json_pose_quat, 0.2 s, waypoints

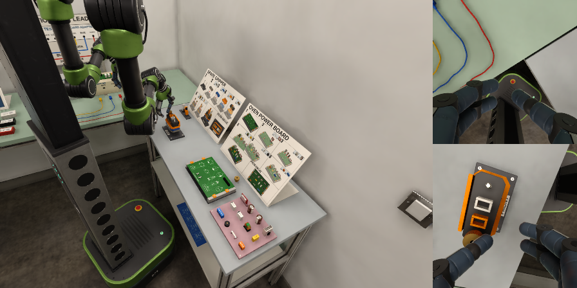R 397 65 139, -5 -1 -100, -100 -8 5, 31, tips 0 -23 145, 12 25 146, -12 26 147. L 345 386 192, 0 0 -100, 55 -83 0, 16, tips 0 17 146, 12 -16 147, -12 -16 147. Base. Camera -244 -850 847, 59 49 -64, 68 -73 7
{"right": {"position": [0.397, 0.065, 0.139], "rotation": [0.019, 0.735, -0.678, -0.015], "gripper": 0.031, "thumb": [0.000, -0.023, 0.145], "index": [0.012, 0.025, 0.146], "middle": [-0.012, 0.026, 0.147]}, "left": {"position": [0.345, 0.386, 0.192], "rotation": [0.000, 0.958, 0.288, -0.001], "gripper": 0.016, "thumb": [0.000, 0.017, 0.146], "index": [0.012, -0.016, 0.147], "middle": [-0.012, -0.016, 0.147]}, "base": [0.000, 0.000, 0.000]}

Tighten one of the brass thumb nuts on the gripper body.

{"right": {"position": [0.430, 0.087, 0.137], "rotation": [0.019, 0.747, -0.665, -0.016], "gripper": 0.036, "thumb": [0.000, -0.027, 0.146], "index": [0.012, 0.024, 0.146], "middle": [-0.012, 0.023, 0.147]}, "left": {"position": [0.346, 0.387, 0.192], "rotation": [0.000, 0.958, 0.286, 0.001], "index": [0.012, -0.016, 0.146], "middle": [-0.012, -0.016, 0.146]}, "base": [0.000, 0.001, 0.001]}
